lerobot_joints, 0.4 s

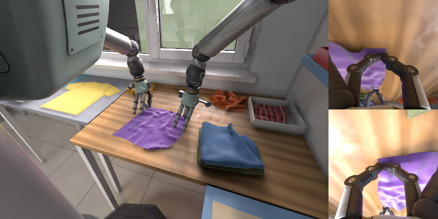R joints 77 53 -124 100 -42 -12 -22, 429 -301 17, 3 10 -99, -90 43 1, 0, tips 0 -9 144, 23 103 129, 0 6 144, -23 102 129. L joints 73 -12 -125 41 -48 22 -50, 540 -92 18, -12 -21 -97, 92 -40 -3, 0, tips 0 4 144, 23 -102 129, 0 -10 146, -23 -103 129. Torso joints 831. Base. Camera -160 -244 482, 81 8 -58, 6 -100 -5
{"right_j1.pos": 77.0, "right_j2.pos": 53.1, "right_j3.pos": -123.6, "right_j4.pos": 100.0, "right_j5.pos": -41.8, "right_j6.pos": -11.9, "right_j7.pos": -22.2, "right_grip.pos": 0, "right_thumb_x.pos": 0.0, "right_thumb_y.pos": -9.0, "right_thumb_z.pos": 143.6, "right_index_x.pos": 23.0, "right_index_y.pos": 103.1, "right_index_z.pos": 128.5, "right_middle_x.pos": 0.0, "right_middle_y.pos": 5.6, "right_middle_z.pos": 144.0, "right_ring_x.pos": -23.0, "right_ring_y.pos": 102.4, "right_ring_z.pos": 129.5, "left_j1.pos": 72.6, "left_j2.pos": -12.1, "left_j3.pos": -125.3, "left_j4.pos": 40.8, "left_j5.pos": -48.0, "left_j6.pos": 22.5, "left_j7.pos": -49.6, "left_grip.pos": 0, "left_thumb_x.pos": 0.0, "left_thumb_y.pos": 3.5, "left_thumb_z.pos": 143.5, "left_index_x.pos": 23.0, "left_index_y.pos": -102.3, "left_index_z.pos": 129.4, "left_middle_x.pos": 0.0, "left_middle_y.pos": -9.5, "left_middle_z.pos": 145.7, "left_ring_x.pos": -23.0, "left_ring_y.pos": -102.6, "left_ring_z.pos": 129.1, "t1.pos": 831.4, "forward.pos": 0.0, "left.pos": 0.0, "turn_left.pos": 0.0}

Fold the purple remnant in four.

{"right_j1.pos": 77.5, "right_j2.pos": 53.6, "right_j3.pos": -123.5, "right_j4.pos": 100.9, "right_j5.pos": -42.7, "right_j6.pos": -11.6, "right_j7.pos": -21.8, "right_grip.pos": 18, "right_thumb_x.pos": 0.0, "right_thumb_y.pos": -24.5, "right_thumb_z.pos": 144.9, "right_index_x.pos": 23.0, "right_index_y.pos": 103.1, "right_index_z.pos": 128.6, "right_middle_x.pos": 0.0, "right_middle_y.pos": 19.7, "right_middle_z.pos": 146.6, "right_ring_x.pos": -23.0, "right_ring_y.pos": 102.5, "right_ring_z.pos": 129.6, "left_j1.pos": 73.5, "left_j2.pos": -11.3, "left_j3.pos": -124.5, "left_j4.pos": 42.9, "left_j5.pos": -48.7, "left_j6.pos": 21.8, "left_j7.pos": -49.2, "left_grip.pos": 16, "left_thumb_x.pos": 0.0, "left_thumb_y.pos": 24.3, "left_thumb_z.pos": 144.7, "left_index_x.pos": 23.0, "left_index_y.pos": -101.8, "left_index_z.pos": 129.1, "left_middle_x.pos": 0.0, "left_middle_y.pos": -16.9, "left_middle_z.pos": 146.0, "left_ring_x.pos": -23.0, "left_ring_y.pos": -102.9, "left_ring_z.pos": 128.8, "t1.pos": 831.0, "forward.pos": 0.0, "left.pos": 0.0, "turn_left.pos": 0.0}
